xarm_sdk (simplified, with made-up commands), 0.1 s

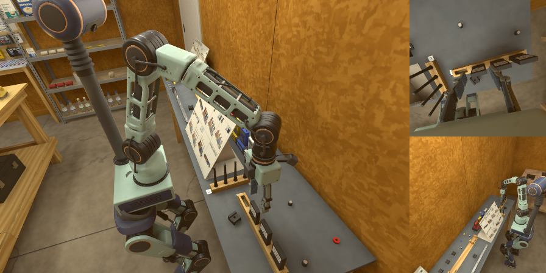R 360 -287 990, 0 0 -100, -3 -100 0, 65. Base. Camera 114 -658 1590, 18 77 -61, 95 -30 -9
arm.set_servo_cartesian([360.1, -287.1, 990.3, 179.8, 0.2, -1.9])
arm.set_gripper_position(400)
base.move(0.0, 0.0, 0.0)

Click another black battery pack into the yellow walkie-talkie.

arm.set_servo_cartesian([358.2, -286.5, 981.4, 179.8, 0.2, -1.9])
base.move(-0.2, 0.2, 0.0)
